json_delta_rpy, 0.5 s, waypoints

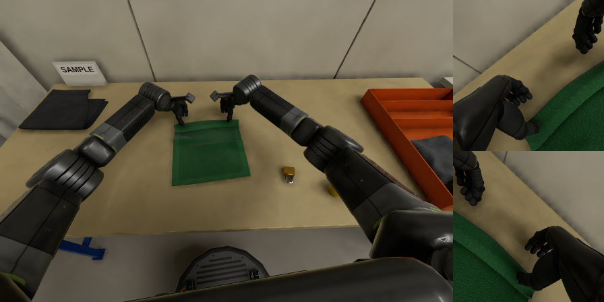R 668 -94 37, -1 11 -99, 99 17 1, 44, tips 15 17 124, 21 76 125, 4 76 126, -13 77 122, -28 78 109. L 669 86 36, -1 -10 -99, -98 18 0, 44, tips 15 -17 124, 21 -76 125, 4 -77 125, -13 -76 121, -28 -79 109. Base. Head -8 52. Camera 84 -10 586, 58 -9 -81, -14 -99 0

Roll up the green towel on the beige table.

{"right": {"position": {"x": -1.9, "y": 2.6, "z": -16.6}, "rotation": {"roll": 0.0, "pitch": 2.5, "yaw": 0.1}, "thumb": {"thumb_x": 0.1, "thumb_y": -0.1, "thumb_z": 0.0}, "index": {"index_x": 0.0, "index_y": 0.1, "index_z": 0.0}, "middle": {"middle_x": 0.0, "middle_y": 0.1, "middle_z": 0.0}, "ring": {"ring_x": 0.0, "ring_y": 0.1, "ring_z": 0.0}, "little": {"little_x": 0.1, "little_y": 0.2, "little_z": 0.0}}, "left": {"position": {"x": 1.2, "y": -2.8, "z": -15.8}, "rotation": {"roll": 0.0, "pitch": 2.4, "yaw": 0.0}, "grip": 0.45, "thumb": {"thumb_x": 0.1, "thumb_y": 0.1, "thumb_z": 0.0}, "index": {"index_x": 0.0, "index_y": -0.1, "index_z": 0.0}, "middle": {"middle_x": 0.0, "middle_y": -0.1, "middle_z": 0.0}, "little": {"little_x": -0.1, "little_y": -0.1, "little_z": 0.0}}, "base": {"forward": 0.0, "left": 0.1, "turn_left": 0.0}}
